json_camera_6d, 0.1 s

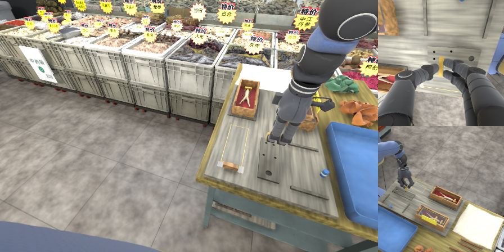R 279 23 554, 5 62 78, -36 74 -57, 8, tips 0 -16 177, 15 14 178, -15 15 178. Base. Camera 521, 0 -72 -69
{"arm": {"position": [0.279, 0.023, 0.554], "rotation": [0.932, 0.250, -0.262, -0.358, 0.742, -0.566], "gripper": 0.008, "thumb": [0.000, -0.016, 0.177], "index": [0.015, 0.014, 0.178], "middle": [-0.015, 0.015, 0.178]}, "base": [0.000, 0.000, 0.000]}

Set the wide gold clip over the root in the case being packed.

{"arm": {"position": [0.279, -0.018, 0.585], "rotation": [0.932, 0.248, -0.264, -0.358, 0.742, -0.567], "gripper": 0.000, "thumb": [0.000, -0.008, 0.174], "index": [0.015, 0.009, 0.176], "middle": [-0.015, 0.010, 0.176]}, "base": [0.000, 0.000, 0.000]}
